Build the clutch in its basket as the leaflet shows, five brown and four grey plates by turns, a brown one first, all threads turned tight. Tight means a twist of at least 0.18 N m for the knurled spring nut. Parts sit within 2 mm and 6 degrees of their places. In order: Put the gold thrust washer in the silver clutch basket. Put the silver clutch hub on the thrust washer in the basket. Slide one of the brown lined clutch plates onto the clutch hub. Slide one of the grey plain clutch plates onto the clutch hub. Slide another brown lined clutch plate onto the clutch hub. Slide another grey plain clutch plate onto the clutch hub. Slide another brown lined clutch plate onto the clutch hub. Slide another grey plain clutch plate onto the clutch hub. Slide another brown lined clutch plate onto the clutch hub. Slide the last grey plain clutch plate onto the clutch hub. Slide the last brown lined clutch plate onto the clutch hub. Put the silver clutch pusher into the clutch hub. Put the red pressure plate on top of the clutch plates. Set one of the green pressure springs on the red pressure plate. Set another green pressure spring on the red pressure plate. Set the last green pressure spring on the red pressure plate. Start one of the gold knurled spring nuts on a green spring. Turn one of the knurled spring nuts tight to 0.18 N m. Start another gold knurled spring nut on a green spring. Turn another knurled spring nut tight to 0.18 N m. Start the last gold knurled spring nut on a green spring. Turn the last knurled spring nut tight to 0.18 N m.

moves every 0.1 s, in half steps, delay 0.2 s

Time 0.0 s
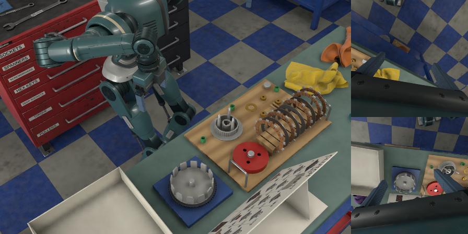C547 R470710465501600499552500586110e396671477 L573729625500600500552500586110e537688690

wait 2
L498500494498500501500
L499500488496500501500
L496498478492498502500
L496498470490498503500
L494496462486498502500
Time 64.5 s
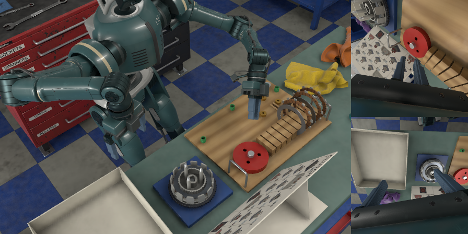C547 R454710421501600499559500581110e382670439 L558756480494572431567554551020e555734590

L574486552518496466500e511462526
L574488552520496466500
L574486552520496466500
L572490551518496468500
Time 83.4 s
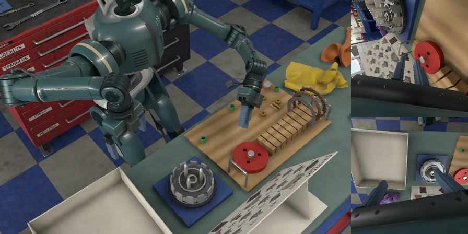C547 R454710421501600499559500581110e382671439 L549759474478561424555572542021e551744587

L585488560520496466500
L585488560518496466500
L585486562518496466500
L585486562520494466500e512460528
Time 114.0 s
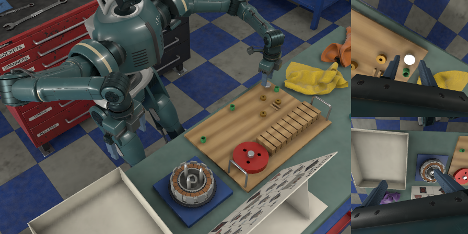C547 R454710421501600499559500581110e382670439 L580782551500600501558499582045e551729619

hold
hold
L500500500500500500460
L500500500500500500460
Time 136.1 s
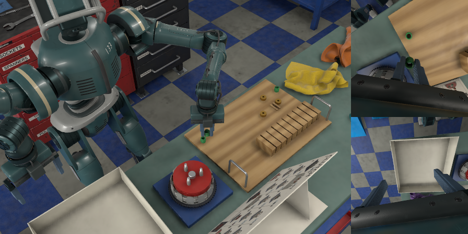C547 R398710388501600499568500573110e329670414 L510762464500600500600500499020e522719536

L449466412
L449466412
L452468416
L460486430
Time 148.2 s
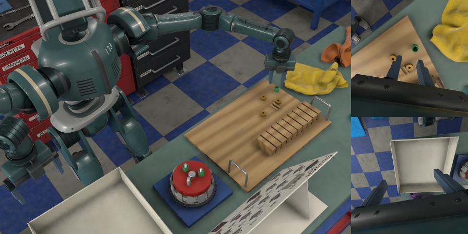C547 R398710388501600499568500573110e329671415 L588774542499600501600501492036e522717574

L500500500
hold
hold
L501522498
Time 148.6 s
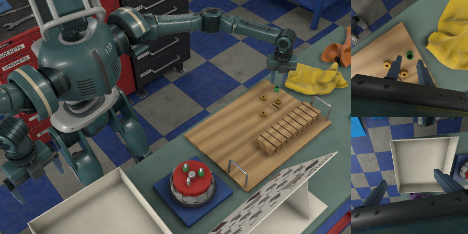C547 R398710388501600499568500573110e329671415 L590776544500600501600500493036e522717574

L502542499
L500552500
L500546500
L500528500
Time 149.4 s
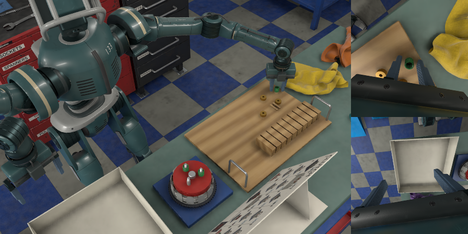C547 R398710388501600499568500573110e329671414 L590787544500600501600500493036e522721572

hold
hold
hold
hold
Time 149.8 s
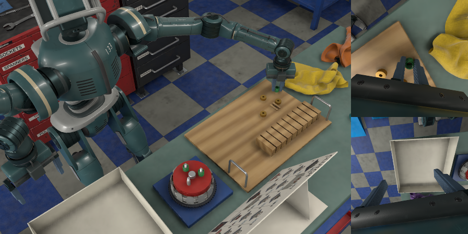C547 R398710388501600499568500573110e329671414 L590787544500600501600500493019e522721572

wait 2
L491470490e499482513
L481444476
L462446452
L446466430
L436478418
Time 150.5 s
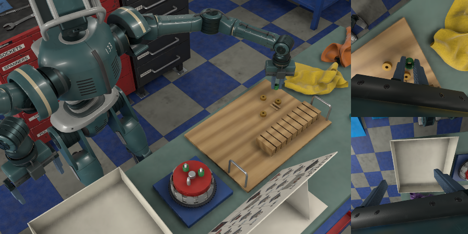C547 R398710388501600499568500573110e329671414 L586778539500600501600500493019e521717575

L436480416
L434480417500502500500
L436480416e507494479
L436482416e509496471
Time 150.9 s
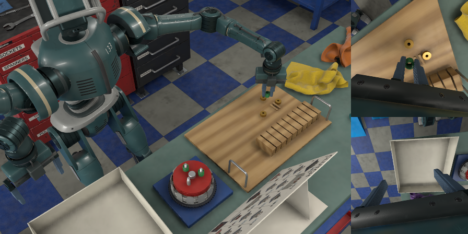C547 R398710388501600499568500573110e329671414 L572774521501600501600499493019e521717575

L436482416e509498464
L434482417e509502458
L436480416e508500454
L436480416499502502500e508502446
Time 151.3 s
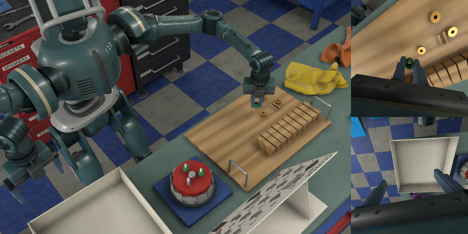C547 R398711388501600499568500573110e329670414 L557769501501600501600499493019e523717568

L436480416e507496442
L434480417500502500500e504500439
L436480418e502500431
L436482416e498498432
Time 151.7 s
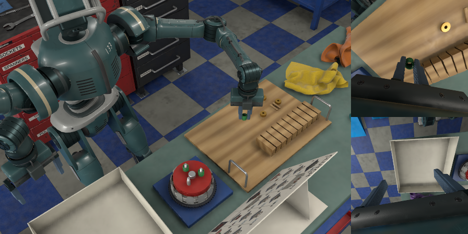C547 R398710388501600499568500573110e329670414 L545765485500600501600500492019e524717556

L436482418e495494429
L436480416
L436480416498502501500
L436480416
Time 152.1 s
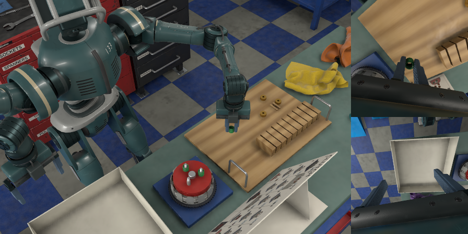C547 R398710388501600499568500573110e329670414 L531761467501600501600500491019e523716540

L436480418
L436480416500500500500
L436482418
L434480417500502500500e457478418
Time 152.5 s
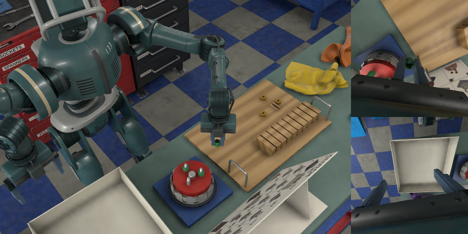C547 R398710388501600499568500573110e329670414 L516757446500600501600500490019e518714522

L434480417
L436480418
L439484419
L449498433
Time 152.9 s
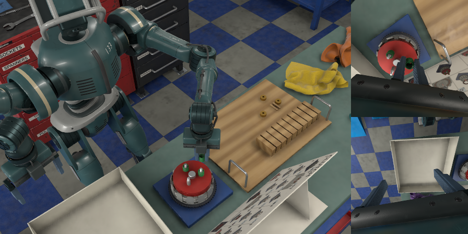C547 R398710388501600499568500573110e329670414 L503753431500600501599500490019e507710504

L462514452
L481514476
L496506493
hold
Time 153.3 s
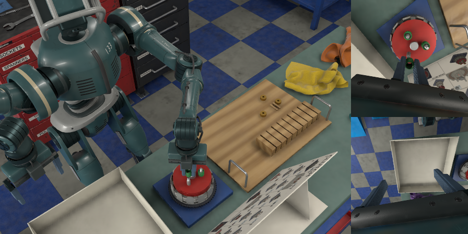C547 R398710388501600499568500573110e329670414 L495754420500600501599500490019e497709494

hold
L501512502
L501524502
L501532502
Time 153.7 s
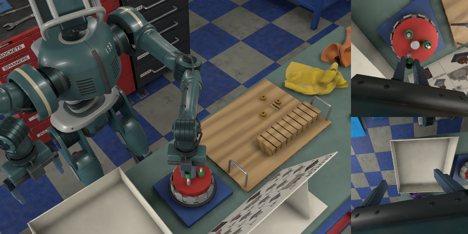C547 R398710388501600499568500573110e329670414 L495756420500600500599500490019e497710494

L501536502
L501542502
L500542500
L500528500
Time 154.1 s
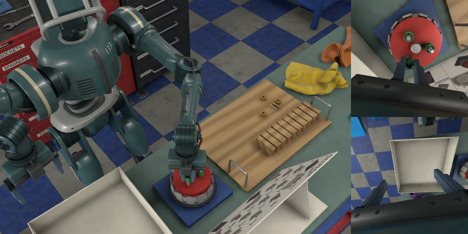C547 R398710388501600499568500573110e329670414 L495763420500600500599500490019e498714494

hold
hold
L500502500500500500513
hold
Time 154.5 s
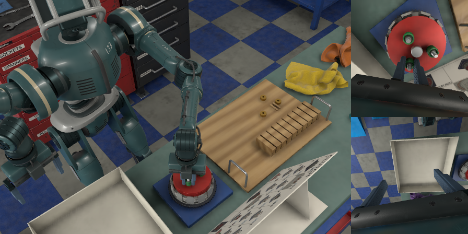C547 R398710388501600499568500573110e329670414 L495766420500600500599500490019e497716495

L500502500
hold
hold
hold
L500464500e501476498
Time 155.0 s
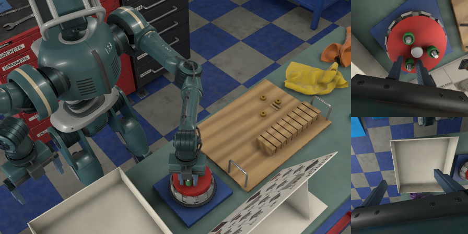C547 R398710388501600499568500573110e329670414 L495767420500600500599500490032e497716495

L505430505500502500509e506460500
L520418521500504500500e523454516
L537432544501508502500e541466536
L557462563501510502500e557488557
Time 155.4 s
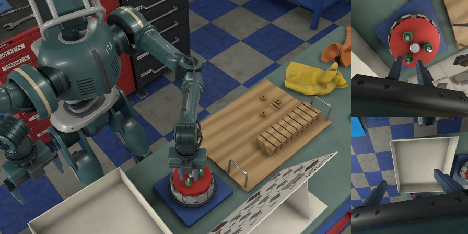C547 R398711388501600499568500573110e329671414 L497755422501600500599499488041e500709496

L569494577500512500500
L572516582500512500500
L572520580500514500500
L572520580502514499500
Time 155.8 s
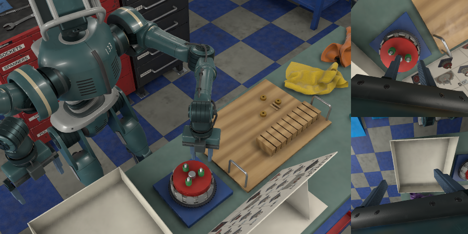C547 R398710388501600499568500573110e329671414 L510751437500600500598500480041e512710511

L572520580502512499500
L572520580500512500500
L574520581500512500500e527506582
L574520581500514500500e521504577
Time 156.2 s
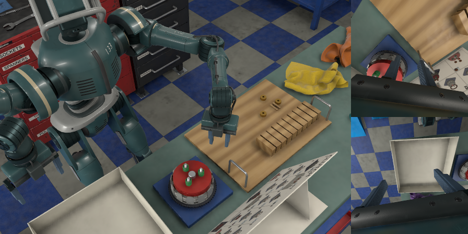C547 R398710388501600499568500573110e329671414 L526756455500600500596500471041e520713528

L572518580502514499500e515502571
L572518580502512499500
L572520580501512502500
L572520582500512500500
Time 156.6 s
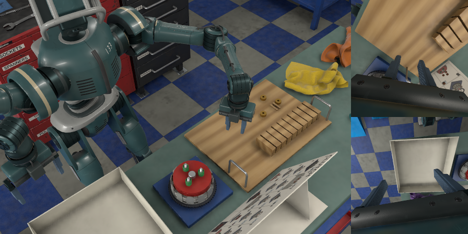C547 R398710388501600499568500573110e329670414 L543760474500600501592500460041e524714544

L572518580500512500500
L572518580500512500500
L572520580500514500500
L572518582501514498500e497498542
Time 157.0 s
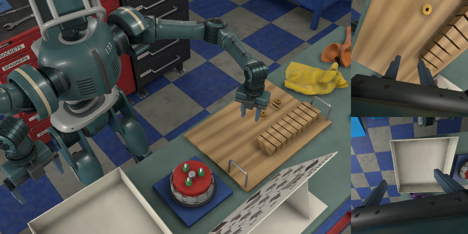C547 R398710388501600499568500573110e329670414 L558764492500600501588501452041e524715557

L574518581501512498500e497496534
L574518581500512500500e497498526
L572520580500514500500e497498519
L572520580500514500500
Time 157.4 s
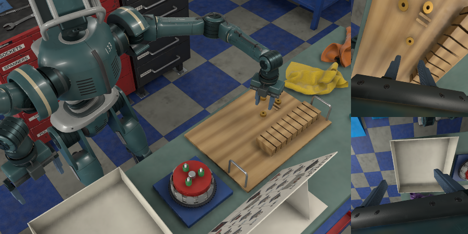C547 R398710388501600499568500573110e329670414 L574768510500600501583501444041e524715564

L569520577499512498500
L556530561499510498500
L539536545502508499500
L520524521
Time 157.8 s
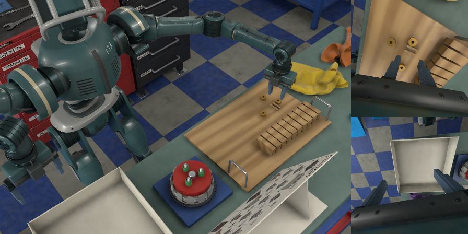C547 R398710388501600499568500573110e329670414 L586773524500600501578501437041e524716565

hold
L500500500
L500500500
L500504500
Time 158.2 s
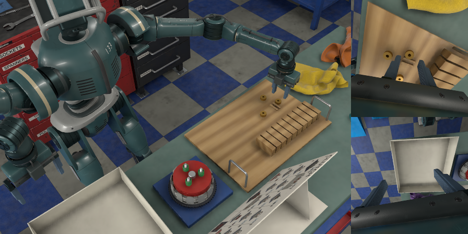C547 R398710388501600499568500573110e329670414 L588776527500600502577501436041e524717563

L499524498
L499544498
L499554498
L500550500
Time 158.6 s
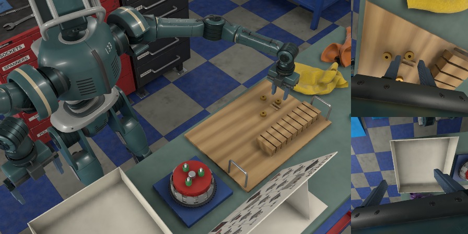C547 R398710388501600499568500573110e329670414 L588782527500600502577501436041e524719562

L500532500
hold
hold
L500498500499500498460
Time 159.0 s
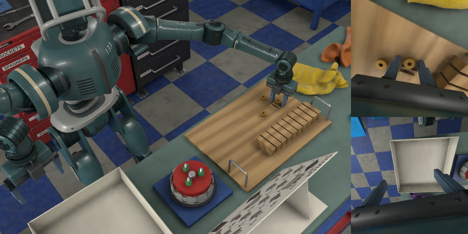C547 R398710388501600499568500573110e329670414 L588788527500600502577501436041e523722561

L500500500
L500500500500500500500
hold
hold
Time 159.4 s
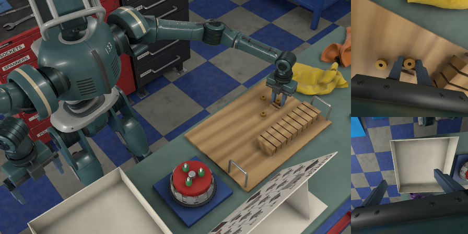C547 R398710388501600499568500573110e329670414 L588788527500600502577501436025e523722561

hold
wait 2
L496468495500498500500
L488438487500494500500
L470428467500486500500e505468517
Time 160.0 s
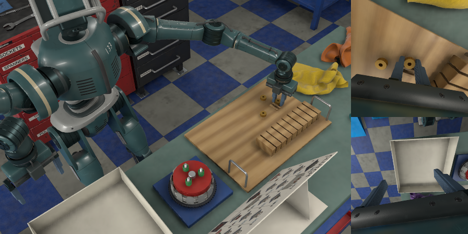C547 R398710388501600499568500573110e329670414 L588786526500600502577501436024e523721562

L452440447500478500500
L439458430501472502500
L436474424501468502500
L433480421498468501500
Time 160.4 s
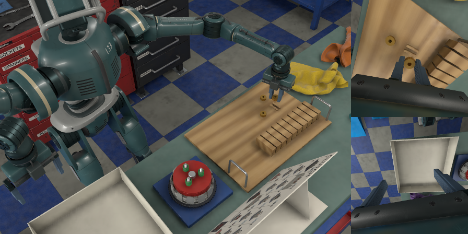C547 R398710388501600499568500573110e329670414 L579773516501600502586500448024e524716565

L431480421498468501500
L430480420501468502500
L432480419501466502500e503494464
L432482419500466500500
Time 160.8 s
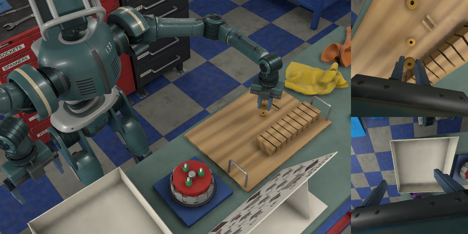C547 R398710388501600499568500573110e329670414 L565769499501600501595500470024e524717560

L433480421500466500500
L433480421500468500500
L433480421498468501500
L431482421498466501500
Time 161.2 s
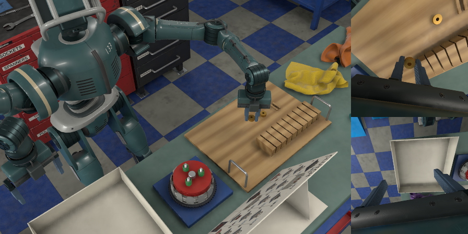C547 R398710388501600499568500573110e329670414 L551764481501600501600499494024e524716550

L431480421500466500500e492492434
L433480421501468502500e489486428
L433480421499468502500
L433482421498466501500
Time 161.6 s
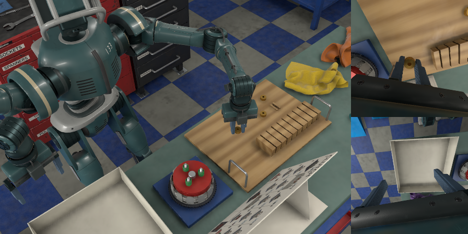C547 R398710388501600499568500573110e329670414 L536760464500600501598499518024e523715536

L433482423500466500500
L431480421500468500500
L431478421500468500500
L433480421500466500500
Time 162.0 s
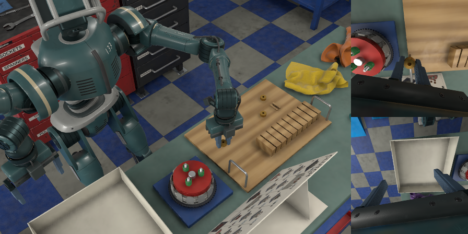C547 R398710388501600499568500573110e329670414 L522756447500600501591500542024e517713520

L436484424500468500500
L448500438499474498500
L461514455498474499500
L479514477498444501500e485502481
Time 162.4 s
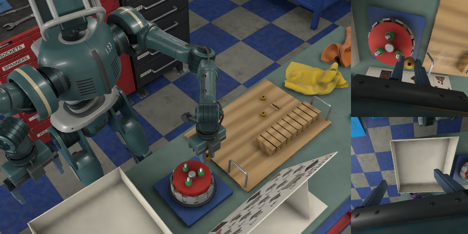C547 R398710388501600499568500573110e329670414 L507754430500600501578499563024e507711504

L496504493498410501500e496500495
L502500499500392500500e499500498
L501500502500388500500
L500500500500386500500
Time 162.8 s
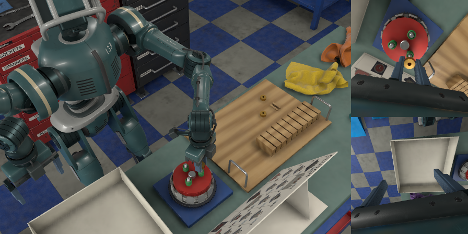C547 R398710388501600499568500573110e329671414 L506755428500600500533500594024e505712502

L500498500500394500500
L500500500500434500500
L500500500500476500500
hold
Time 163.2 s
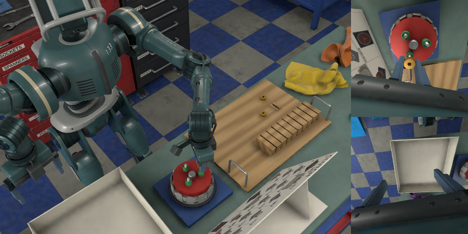C547 R398710388501600499568500573110e329671415 L506755428500600500465500594024e505713501

hold
L501510502500500500500
L501520502
L501526502
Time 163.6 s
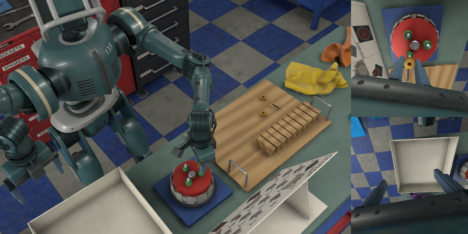C547 R398710388501600499568500573110e329671415 L506756428500600500463500593024e505714502

L498522501
L498514499
hold
L500502500
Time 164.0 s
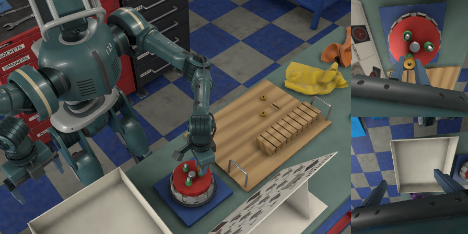C547 R398710388501600499568500573110e329671415 L506760428500600500463500593024e505716502

hold
L500502500500506500500
L500502500500544500500
L500502500500586500500e502488501
L500502500500608500500
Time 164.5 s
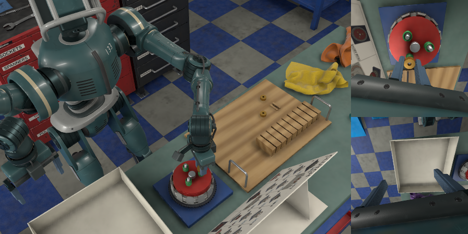C547 R398710388501600499568500573110e329671415 L506760428500600500468500595024e505716502

L500502500500610500500
L500502500500610500500
L500502500500610500500
L498502501500612500500
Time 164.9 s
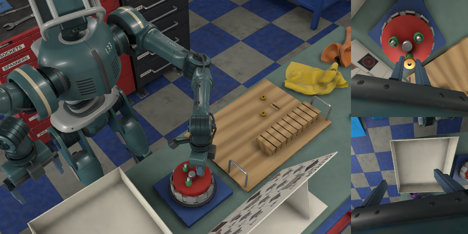C547 R398710388501600499568500573110e329671414 L506760428500600501542499591024e505714502

L498502501500612500500e502492501
L500502500500610500500
L500502500500610500500
L500502500500610500500
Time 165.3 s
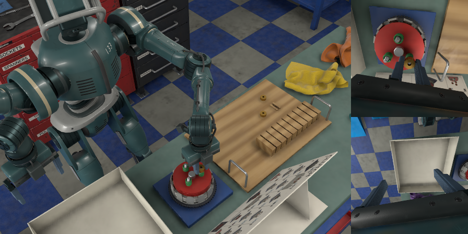C547 R398710388501600499568500573110e329671414 L506760428500600500595499531024e506713502

L498502501500610500500e502490501
L498502501500610500500
L500502500501612502500
L500502500501610502500
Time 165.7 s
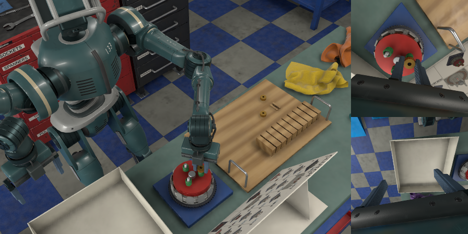C547 R398710388501600499568500573110e329670414 L506760428501600500588500453024e506712503

L498502501500610500500
L501502502500610500500
L500502500500610500500e502490499
L500502500500610500500
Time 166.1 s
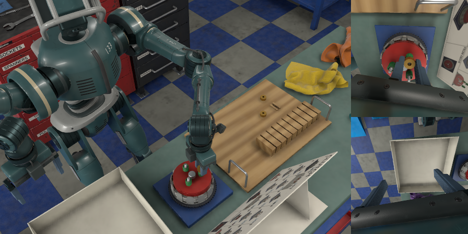C547 R398710388501600499568500573110e329670414 L506760428501600500526500403024e506712503

L500502500500610500500
L500502500500612500500
L500504500500610500500
L500504500500610500500e501498502
